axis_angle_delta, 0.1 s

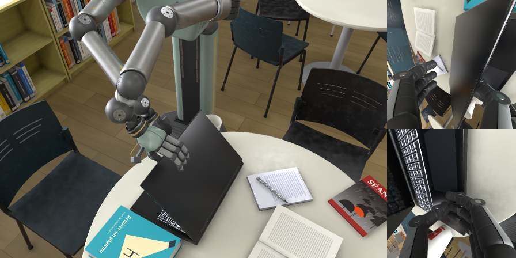R 520 250 33, 3 65 -76, -3 -76 -65, 0, tips 0 -14 145, 23 -2 144, 0 -1 143, -23 -2 144. L 693 344 218, -12 61 -78, -1 -79 -62, 66, tips 0 46 145, 23 -38 147, 0 -38 147, -23 -38 147. Camera 1212 692 1014, -61 -33 -72, -46 89 -2

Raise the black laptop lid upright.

right position: 0.0 0.0 -1.6; rotation: 0.89 0.45 0.12 0.4; gripper: 0.2; thumb: 0.0 0.4 -0.1; index: 0.0 0.5 0.2; middle: 0.0 1.1 0.3; ring: 0.0 0.6 0.2
left position: 0.0 2.9 2.8; rotation: -0.21 -0.84 0.50 2.9; gripper: 5.1; thumb: 0.0 -1.5 -0.1; index: 0.0 0.0 0.0; middle: 0.0 0.0 0.0; ring: 0.0 0.0 0.0
